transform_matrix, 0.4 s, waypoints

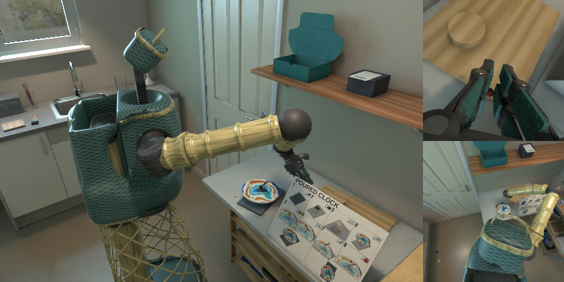R 776 -178 133, 43 -45 -79, -74 -67 -2, 12. Base. Camera 45 -1224 1060, 20 85 -49, 97 -25 -4
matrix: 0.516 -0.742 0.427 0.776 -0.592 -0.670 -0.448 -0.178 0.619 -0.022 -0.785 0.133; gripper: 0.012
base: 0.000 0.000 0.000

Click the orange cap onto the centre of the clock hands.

matrix: 0.684 -0.478 0.551 0.640 -0.390 -0.878 -0.278 -0.108 0.617 -0.025 -0.787 0.135; gripper: 0.008
